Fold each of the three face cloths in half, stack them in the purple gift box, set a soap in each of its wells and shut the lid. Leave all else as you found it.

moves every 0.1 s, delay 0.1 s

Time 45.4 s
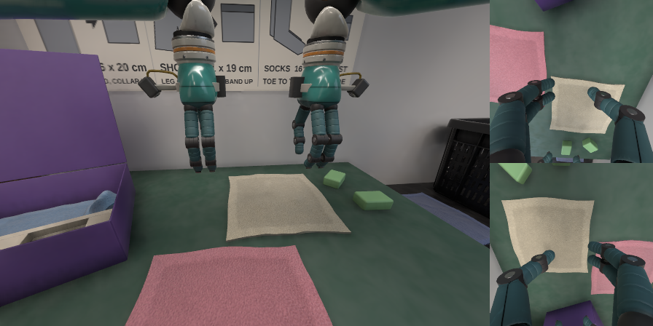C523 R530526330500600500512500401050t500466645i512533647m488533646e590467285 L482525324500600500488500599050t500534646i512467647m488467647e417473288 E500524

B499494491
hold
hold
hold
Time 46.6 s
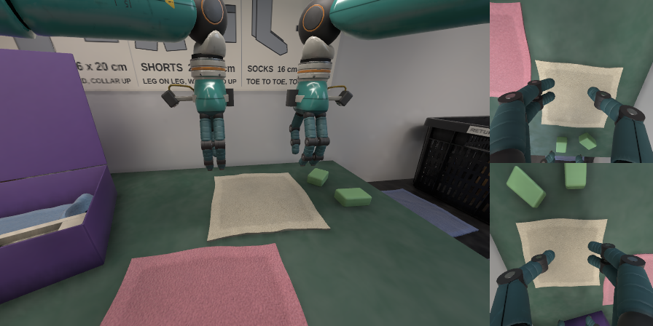C523 R533534347500600499512499401050t500466645i512533647m488533646e577473289 L486533339500600500488500599050t500534646i512467647m488467647e430477290 E500524

R501548506 L501548506
R500543502 L500544501
R499534500 L499534500
R499525500500501501500 L500525500
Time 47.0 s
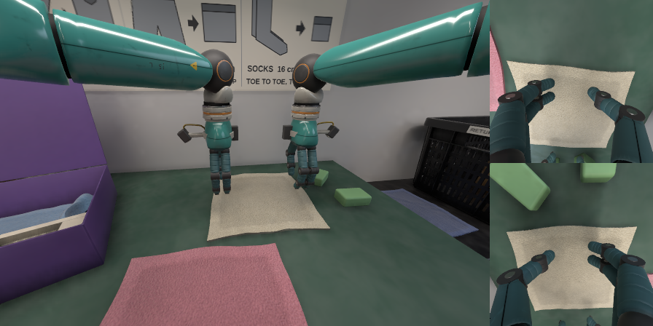C523 R533553350501600500512500401050t500466645i512533647m488533646e573483288 L487552342500600500488500599050t500534646i512467647m488467647e433485289 E500524

R500518500 L500518500
R500514499 L500515499
R500509500e498501500 L500509499
R500506500m500500501
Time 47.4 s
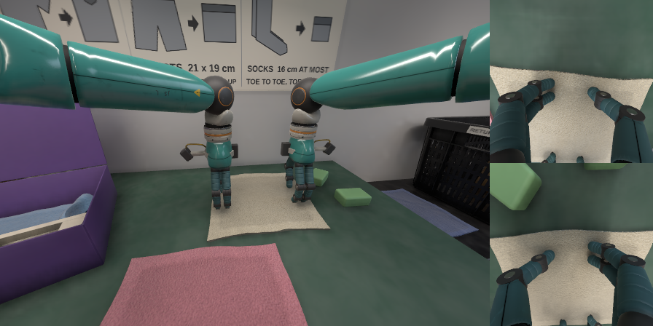C523 R533560350500600500512500401050t500466645i512533646m488533646e571485288 L487559342500600500488500599050t500534646i512467647m488467647e435488288 E500524

hold
hold
Rt500504501i500497501m500496501 Lt500495499i500504500m500504500
Ri500496501 Lt500495500i500505500
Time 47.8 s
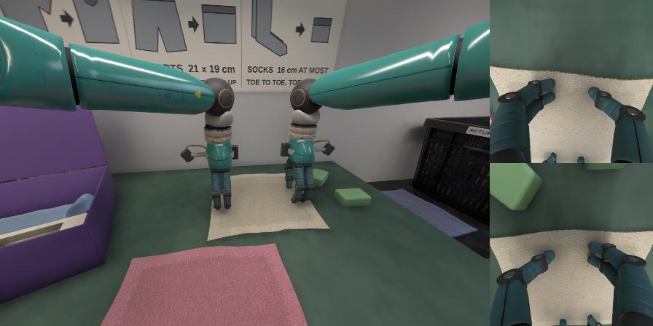C523 R533560350500600500512500401049t500466645i512533646m488532647e571485288 L487559342500600500488500599049t500534645i512468646m488468646e435488288 E500524

Rt500505500m500495500 Lt500495500m500504500
Rt500506500i500495501m500494500 Lt500495500i500504500m500504500
Ri500495500 Lt500495500i500504500m500504500
Rt500506500m500495500 Lt500495500i500504500
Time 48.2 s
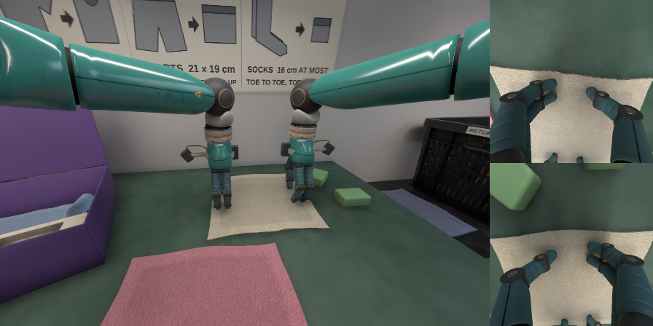C523 R533559350500600500512500401043t500470646i512531647m488530647e571485289 L487559342500600500488500599042t500530646i512471646m488471646e435488289 E500524

Rt500506500i500495500m500494500 Lt500495500m500504501
Rt500506500 Lt500495500i500504501
Rt500506500i500495501m500494500 Lt500495500i500504500m500504500
Rt500506499i500495500 Lt500495500i500499500m500505500
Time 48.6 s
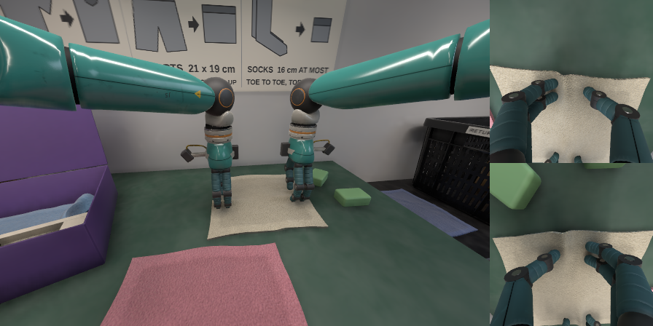C523 R533559350500600500512500401035t500475646i512528647m488527647e571485289 L487558342500600500488500599036t500526646i512473647m488472647e435488289 E500524

Rt500506499i500495500m500494499 Lt500495500m500505500
Rt500506500i500495500m500494500 Lt500494500m500505500
Rt500505500i500495500 Lt500494500m500505500
Rt500505500m500495500 Lt500494500m500505500
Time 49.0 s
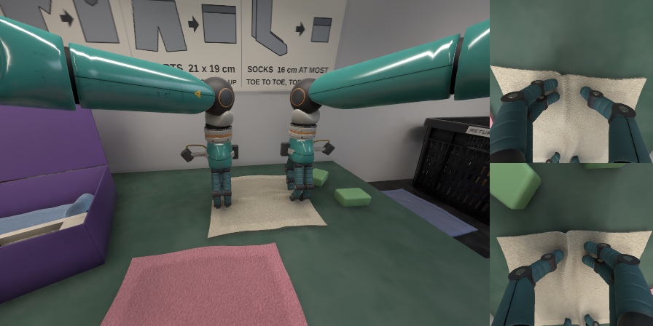C523 R533559350500600500512500401026t500481646i512525646m488523647e571485289 L487558342500600500488500599030t500521646i512472646m488475647e435488289 E500524

Rt500505500i500495500m500494500 Lt500494500m500505500
Rt500505500m500494500 Lt500494500m500506500
Rt500505500i500496501m500494500 Lt500494500
Rt500505500i500496501m500494500 Lt500494500m500506500
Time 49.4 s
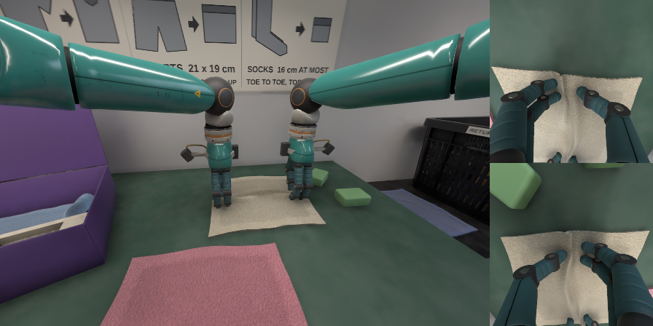C523 R533559350499600500512500401017t500486646i512522646m488520647e571485289 L487558342500600500488500599023t500515646i512472646m488478647e435488289 E500524

Rt500505500i500495500m500499500 Lt500494499m500501499
Rt500505500i500494500 Lt500493499
Rt500506500 Lt500494500
Rt500506500i500498500 Lt500495500
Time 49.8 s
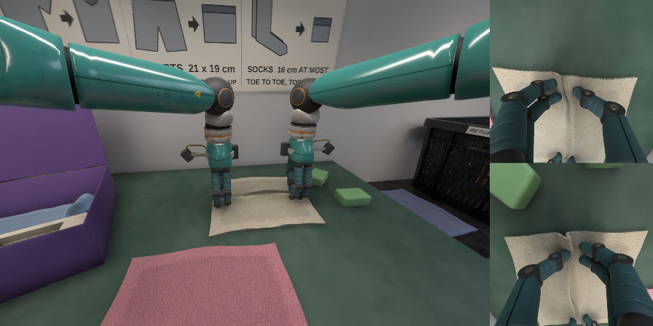C523 R533559350500600500512500401011t500491646i512519647m488519647e571485288 L487558342500600500488500599017t500509646i512472646m488477646e435488288 E500524

Ri500500499 Lt500495500m500500501
Rt500509495i500492497m500491497 Lt500495498i500503500m500503500
Rt500517490i500485495m500484495 Lt500487493i500511498m500511497
Rt500522486i500480493m500479492 Lt500480488i500518496m500518494
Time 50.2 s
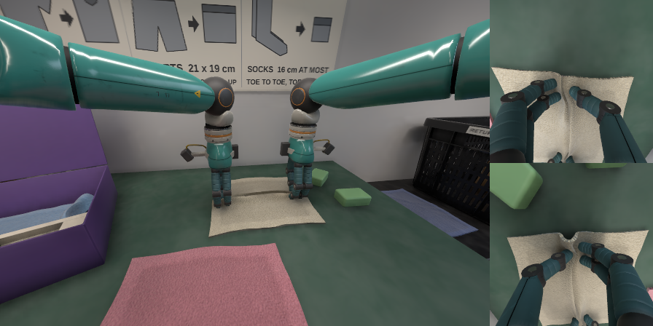C523 R533559350499600500512500401003t500496645i512516645m488516646e571485288 L487558342500600500488500599009t500502644i512474646m488479646e435488288 E500524

Ri500483494 Lt500482489i500517495m500518494
Rm500484494
Li500514496
Lm500517494
hold
R501503500 L499502501
R501495500500498500500 L499494501500499500500
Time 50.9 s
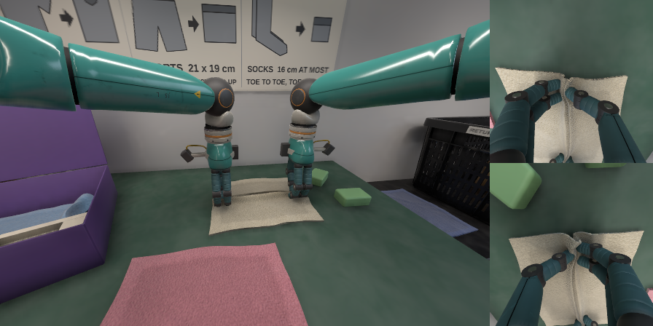C523 R533559350500600500512500401002t500496644i512515645m488515645e571485288 L487559341500600500488500599003t500499642i512478645m488480646e435488288 E500524

R501485500500497500500 L500484501500497500500
R500475500500497500500 L501474501500496500500t500484490
R500469499500497500500 L500470500500497500500
R501462499 L500462500500498500500
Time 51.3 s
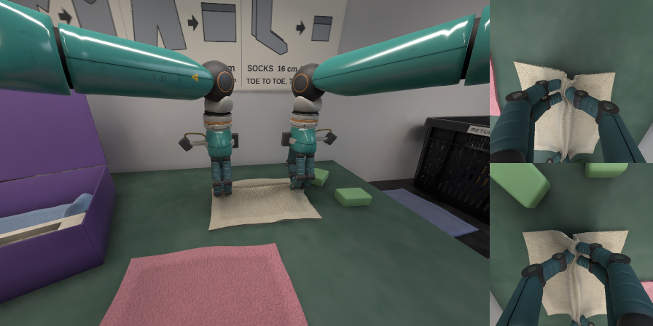C523 R533550350500600500516500401001t500496644i512515645m488514645e574480289 L487549342500600500484500599003t500499642i512479645m488480646e432483289 E500524

R501455500500499499500 L500455499
R500451500 L500451500
R500451499e503472501 L500451499
R500451498e502472501 L499451500
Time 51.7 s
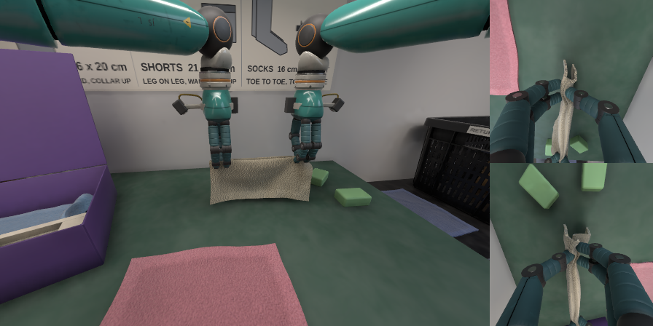C523 R533529350500600501517501401001t500496644i512515645m488514645e577469289 L487528342500600500483500599003t500499642i512479645m488480646e431472291 E500524

R497452497500501500500e501474500 L496452499500501500500
R485461488502506501500 L484460497502506500500
R474469480504510501500 L472469496504510501500
R472481479504510500500 L469481496504510501500
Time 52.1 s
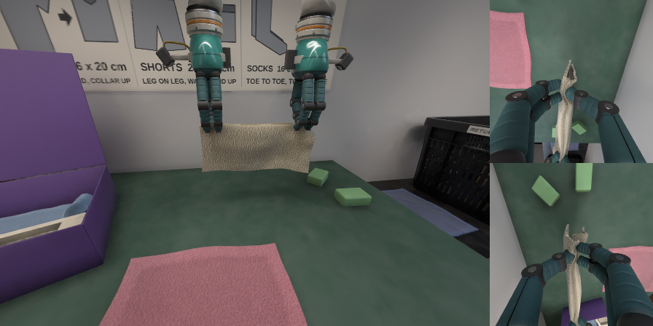C523 R527511345499600504509504400001t500496644i512514645m488514645e578460289 L480510341499600504491496600003t500499642i512479645m488480646e423463290 E500524

R476491483503508500500 L475491496503508500500
R487498490501505500500 L486498498502505500500
hold
hold
